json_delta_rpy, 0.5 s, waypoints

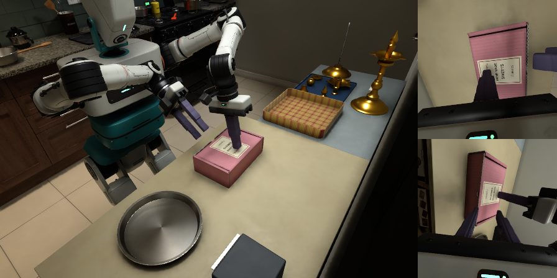R 409 57 118, 79 7 -61, 60 6 79, 48. L 524 108 90, 21 1 -98, -97 -10 -21, 0. Camera 923 -416 613, -56 56 -60, 73 68 -5

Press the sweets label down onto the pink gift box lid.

{"right": {"position": {"x": 10.8, "y": -88.0, "z": 49.0}, "rotation": {"roll": -1.8, "pitch": 13.9, "yaw": -0.5}, "grip": 0.55}, "left": {"position": {"x": -22.3, "y": -1.9, "z": -10.4}, "rotation": {"roll": 0.0, "pitch": 0.1, "yaw": 0.0}, "grip": 0.01}}
